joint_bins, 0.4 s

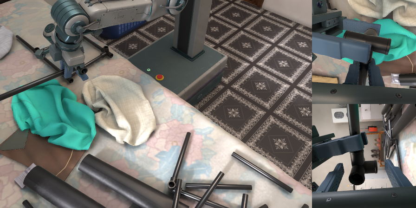R joints 34 -15 36 84 -69 157, 667 151 216, 16 99 0, 4 -1 -100, 76. L joints 35 -4 69 14 -93 -4, 716 143 224, 17 -30 -94, 17 95 -27, 15. Torso joints 674. Camera 914 726 744, -45 -44 -78, -70 71 0

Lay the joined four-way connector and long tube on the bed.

110 145 165 131 111 146 176 125 155 126 155 120 96 0 128
